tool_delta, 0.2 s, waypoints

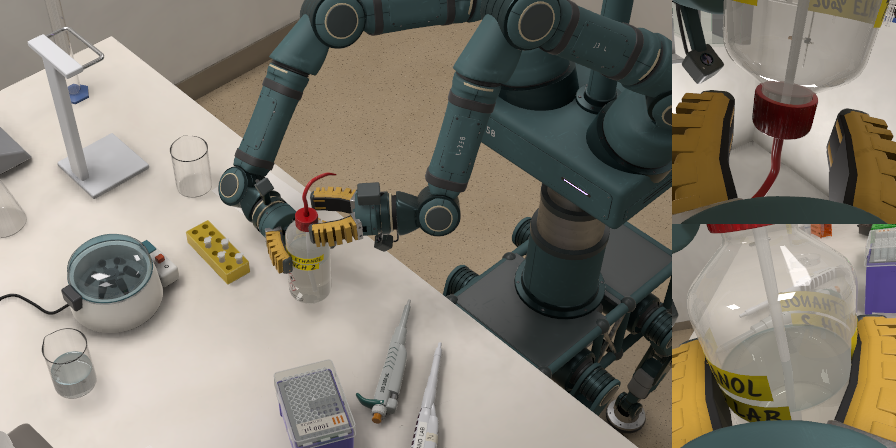R -75 1377 1278, 61 0 -79, -79 0 -61, 66. L -58 1294 1277, -100 8 2, -2 0 -100, 53. Camera 2375, -2 72 70, 100 2 0

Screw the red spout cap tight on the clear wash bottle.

R500500500500500500496 L500501515469501497460
